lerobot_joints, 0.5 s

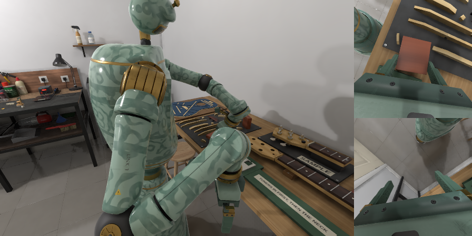R joints -16 39 18 142 154 165 138, 242 -362 85, -1 1 -100, 18 98 1, 110. L joints 75 6 -96 81 129 -134 67, 382 60 47, -23 41 -88, 87 48 0, 74. Torso joints 383. Base. Camera 101 -662 511, 7 90 -42, 99 -10 -4
{"right_j1.pos": -16.1, "right_j2.pos": 38.6, "right_j3.pos": 18.1, "right_j4.pos": 141.6, "right_j5.pos": 154.4, "right_j6.pos": 165.0, "right_j7.pos": 137.8, "right_grip.pos": 100, "left_j1.pos": 74.9, "left_j2.pos": 5.8, "left_j3.pos": -96.4, "left_j4.pos": 80.9, "left_j5.pos": 129.2, "left_j6.pos": -134.1, "left_j7.pos": 67.1, "left_grip.pos": 67, "t1.pos": 382.5, "forward.pos": 0.0, "left.pos": 0.0, "turn_left.pos": 0.0}

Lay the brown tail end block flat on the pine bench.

{"right_j1.pos": -16.1, "right_j2.pos": 38.8, "right_j3.pos": 18.1, "right_j4.pos": 141.8, "right_j5.pos": 154.4, "right_j6.pos": 165.0, "right_j7.pos": 138.1, "right_grip.pos": 100, "left_j1.pos": 69.1, "left_j2.pos": 23.8, "left_j3.pos": -84.2, "left_j4.pos": 108.1, "left_j5.pos": 110.5, "left_j6.pos": -122.2, "left_j7.pos": 64.3, "left_grip.pos": 58, "t1.pos": 382.5, "forward.pos": -0.1, "left.pos": 0.1, "turn_left.pos": 0.0}
